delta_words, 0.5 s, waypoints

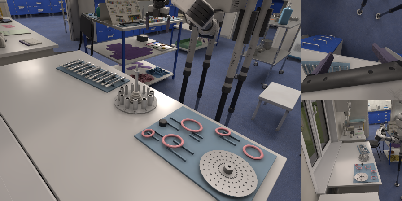R 57 271 1214, 2 100 7, 94 1 -34, 110. Base. Camera 529, 4 53 85, 100 -7 0

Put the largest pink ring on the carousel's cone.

R right 36 down 5 near 120 tipaway 8 ccw 41 B500500500
